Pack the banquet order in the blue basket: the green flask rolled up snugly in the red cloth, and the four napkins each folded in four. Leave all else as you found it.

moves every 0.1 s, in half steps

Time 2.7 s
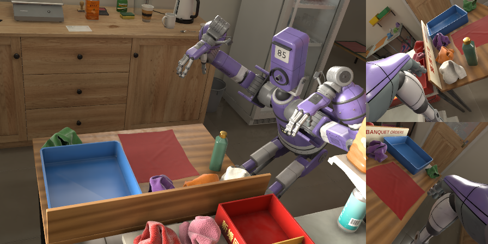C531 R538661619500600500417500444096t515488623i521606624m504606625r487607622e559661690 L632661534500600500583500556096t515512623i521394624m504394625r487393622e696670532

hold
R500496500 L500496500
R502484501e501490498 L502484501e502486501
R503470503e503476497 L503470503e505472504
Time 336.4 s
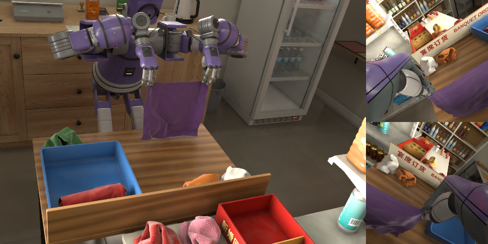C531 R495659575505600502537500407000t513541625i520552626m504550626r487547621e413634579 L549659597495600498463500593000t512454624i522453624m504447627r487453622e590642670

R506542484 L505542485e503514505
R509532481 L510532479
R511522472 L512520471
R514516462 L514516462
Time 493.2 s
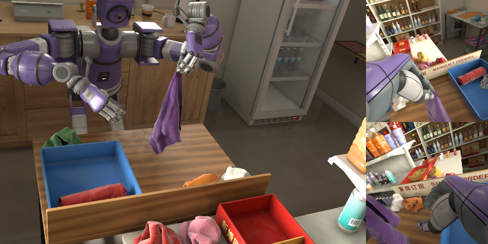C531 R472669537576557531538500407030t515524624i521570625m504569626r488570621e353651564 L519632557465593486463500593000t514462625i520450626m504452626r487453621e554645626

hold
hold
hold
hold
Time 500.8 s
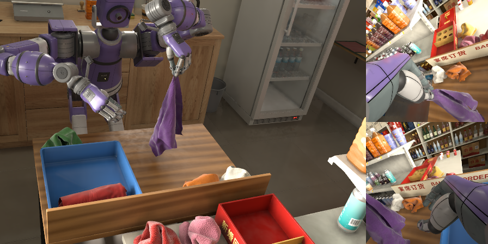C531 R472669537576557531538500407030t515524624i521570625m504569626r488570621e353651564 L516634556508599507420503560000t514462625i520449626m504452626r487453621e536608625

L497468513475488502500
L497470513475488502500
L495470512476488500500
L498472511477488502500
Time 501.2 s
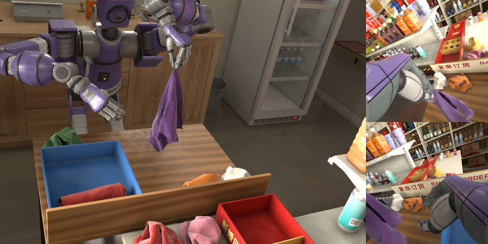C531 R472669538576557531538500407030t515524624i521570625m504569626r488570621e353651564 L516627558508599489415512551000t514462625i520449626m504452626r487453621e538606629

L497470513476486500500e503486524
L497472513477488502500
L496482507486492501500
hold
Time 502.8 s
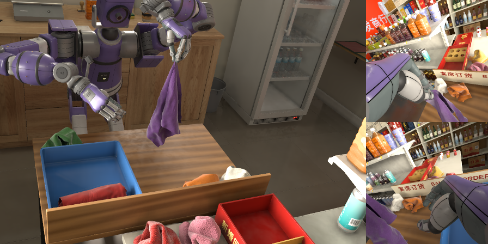C531 R472669538576557531538500407030t515524624i521570625m504569626r488570621e353651564 L515623559508597477411517543000t515462625i520449626m504452626r487453621e539604633

hold
hold
hold
hold
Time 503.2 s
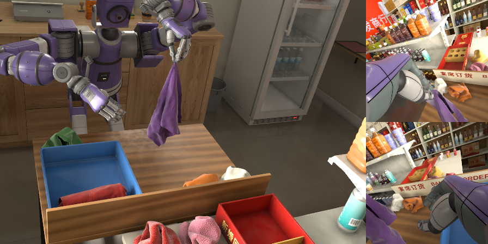C531 R472669538576557531538500407030t515524624i521570625m504569626r488570621e353651564 L515623559508597477411517543000t515462625i520449626m504452626r487453621e539604633

hold
hold
hold
hold
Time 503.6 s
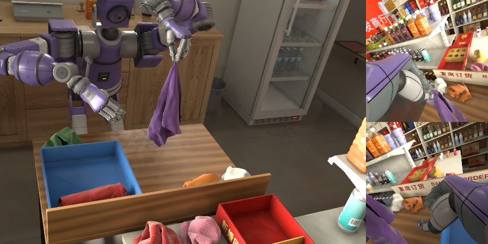C531 R472669538576557531538500407030t515524624i521570625m504569626r488570621e353651564 L515623559508597477411517543000t515462625i520449626m504452626r487453621e539604633

hold
hold
hold
hold
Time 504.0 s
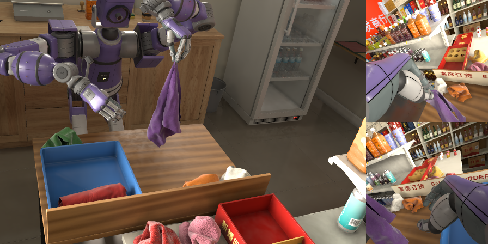C531 R472669538576557531538500407030t515524624i521570625m504569626r488570621e353651564 L515623559508597477411517543000t515462625i520449626m504452626r487453621e539604633

hold
hold
hold
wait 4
R525496498504496493500t500498500i500502500m500503500r500502500
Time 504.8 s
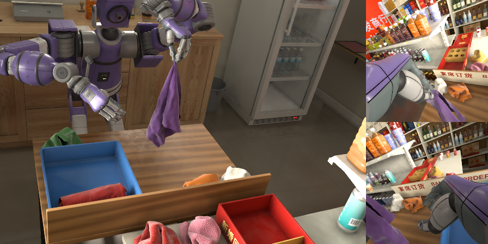C531 R472669538576557531538500407030t515524624i521570625m504569626r488570621e353651564 L515623559508597477411517543000t515462625i520449626m504452626r487453621e539604633

R549494495506490487500t500493500i500508500m500508500r500508500
R563492494509486484500t500493500
R561492494509488484500
R555492498509488484500
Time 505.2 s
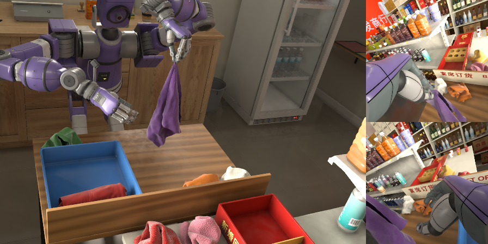C531 R483667537578548540545501411044t515517624i521577625m504577626r488578621e362653559 L515623559508597477411517543000t515462625i520449626m504452626r487453621e539604633

R551496499509488484500
R548496502509488484500
R547498504509488484500 L500500500
R543498508509490484500
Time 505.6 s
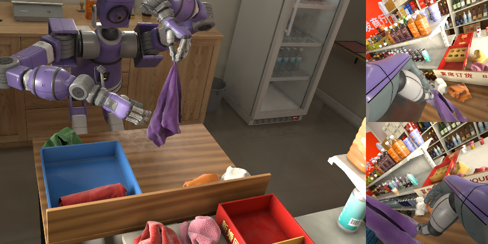C531 R494666538579536550553501415045t515517624i521578625m504577626r488578621e371658555 L515623559508597477411517543000t515462625i520449626m504452626r487453621e538604633

R542498513507492485500
R537498516506494487500e531516492
R537500516506496490500
R534500516508498491500
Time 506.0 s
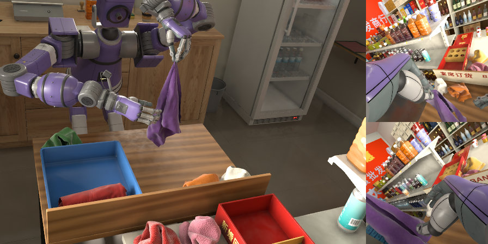C531 R502665541579526555557500418045t515517624i521578625m504577626r488578621e378662553 L515623559508597477411517543000t515462625i520449626m504452626r487453621e539604633

R532500515508498491500
R528500514505498491500
R526500512505498491500
R524502513
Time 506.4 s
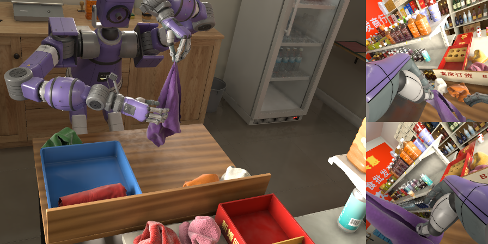C531 R508665544580518557558500419045t515517624i521578625m504577626r488578621e383665552 L515623559508597477411517543000t515462625i520449626m504452626r487453621e539604633

R522500511
R521500510
R519500509
R518500507
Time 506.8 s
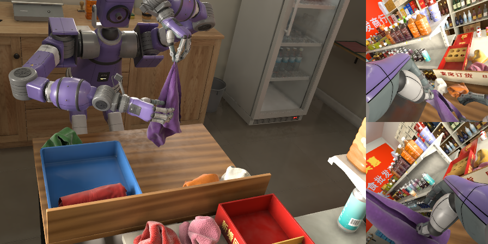C531 R512665546580517558559500419045t515517624i521578625m504577626r488578621e386663551 L515623559508597477411517543000t515462625i520449626m504452626r487453621e539604633

R516500509e514482496
R516500509e514486496
R515500507
R512500505
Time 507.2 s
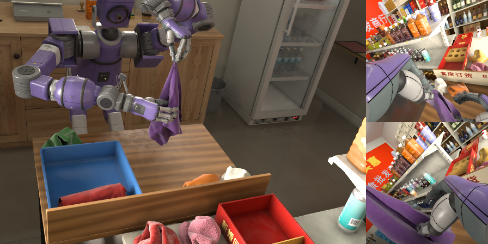C531 R516665548580517558559500419045t515517624i521578625m504577626r488578621e389661551 L515623559508597477411517543000t515462625i520449626m504452626r487453621e539604633

R509498505e507510501
R505500504
hold
hold
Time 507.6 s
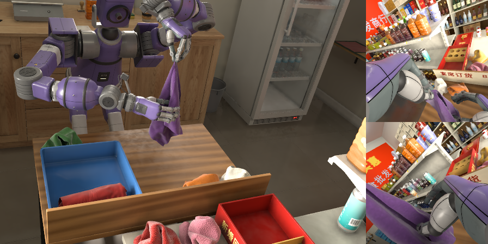C531 R517665549580517558559500419045t515517624i521578625m504577626r488578621e390662551 L515623559508597477411517543000t515462625i520449626m504452626r487453621e539604633

hold
hold
hold
hold
R493500496
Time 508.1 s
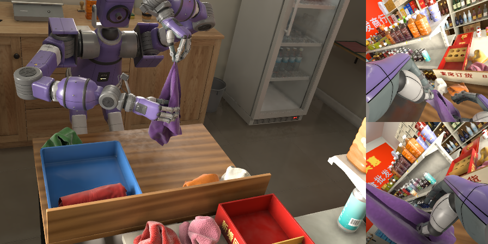C531 R517665549580517558559500419045t515517624i521578625m504577626r488578621e390662551 L515623559508597477411517543000t515462625i520449626m504452626r487453621e539604633

R484498494
R483498496
R487498499
R492498503
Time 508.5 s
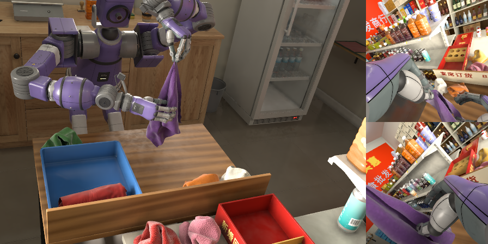C531 R514665548580517558558500419045t515517624i521578625m504577626r488578621e388662551 L515623559508597477411517543000t515462625i520449626m504452626r487453621e539604633

R495496509
R497496513e496510502
R499496513e499516502
R503500508
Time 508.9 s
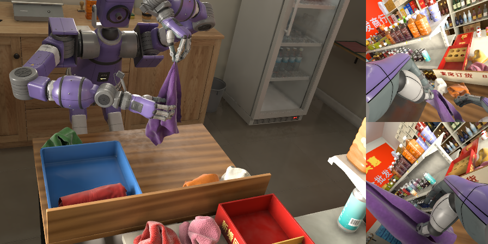C531 R513664550580517558558500419045t515517624i521578625m504577626r488578621e387664551 L515623559508597477411517543000t515462625i520449626m504452626r487453621e539604633

R509500505
R512500505
R515500505
R516500506
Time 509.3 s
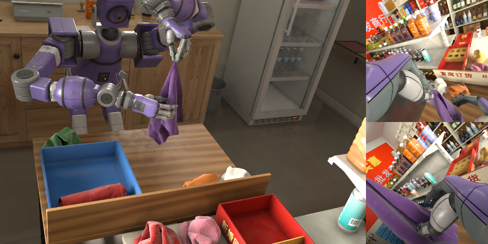C531 R515664551580517558559500419045t515517624i521578625m504577626r488578621e389665551 L515623559508597477411517543000t515462625i520449626m504452626r487453621e538604633

R519500506
hold
hold
hold
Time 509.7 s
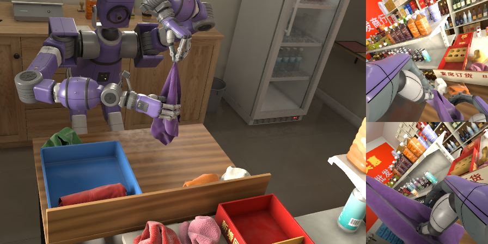C531 R518664552580517558559500419045t515517624i521578625m504577626r488578621e391666551 L515623559508597477411517543000t515462625i520449626m504452626r487453621e538604633

R500500500
hold
hold
hold
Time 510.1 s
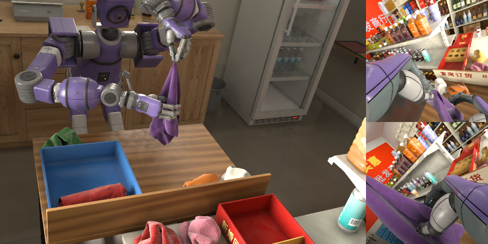C531 R518664552580517558559500419045t515517624i521578625m504577626r488578621e391666551 L515623559508597477411517543000t515462625i520449626m504452626r487453621e538604633

hold
hold
hold
hold
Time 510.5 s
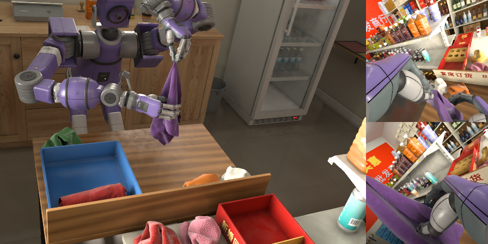C531 R518664552580517558559500419045t515517624i521578625m504577626r488578621e391666551 L515623559508597477411517543000t515462625i520449626m504452626r487453621e538604633

hold
hold
hold
hold
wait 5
